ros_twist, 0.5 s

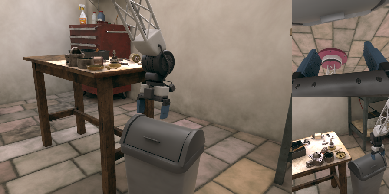R 886 -161 578, -17 -2 -98, 15 -99 0, 94. Camera 305 -675 862, 70 66 -28, 69 -73 1

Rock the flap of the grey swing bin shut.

finished: true
